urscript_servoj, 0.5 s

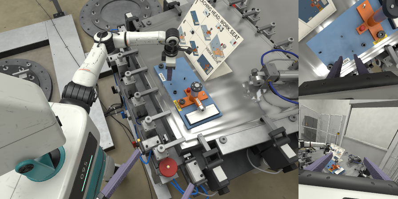R joints 63 32 -19 142 -108 69 24, 359 3 482, 45 89 -7, 89 -44 13, 128. L joints -20 82 24 88 -97 93 -2, 354 595 84, 1 -1 -100, 6 -100 1, 46. Torso joints 401. Base. Camera 357 -86 939, -9 51 -86, 99 13 -3
servoj([1.0980, 0.5603, -0.3289, 2.4819, -1.8914, 1.2012, 0.4104]) # right
rq_move(0) # right
servoj([-0.3499, 1.4321, 0.4233, 1.5362, -1.6979, 1.6272, -0.0358]) # left
rq_move(164) # left
set_torso([0.401])
set_base([0.000, 0.000, 0.0000])

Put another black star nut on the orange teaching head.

servoj([1.0982, 0.5604, -0.3297, 2.4830, -1.8936, 1.2018, 0.4121]) # right
servoj([-0.3542, 1.3105, 0.5999, 1.3281, -1.8734, 1.7299, 0.4666]) # left
set_base([0.000, 0.000, 0.0001])
